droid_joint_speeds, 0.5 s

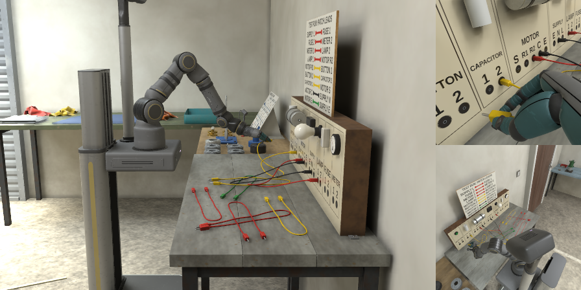R joints -39 36 -13 116 63 -42 46, 572 125 111, 78 32 -53, 39 -92 1, 0, tips 14 32 104, 13 49 105, 5 34 54. Torso joints 561. Base. Camera 367 -1822 499, -1 98 -21, 100 1 0

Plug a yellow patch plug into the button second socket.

[0.14, 0.62, 0.12, -1.01, 0.74, -0.35, -0.57, 1.00, 0.000, 0.000, 0.000, 0.000, 0.000, 0.000, 0.000, 0.000, 0.000, 0.000, 0.000, 0.000, 0.000]
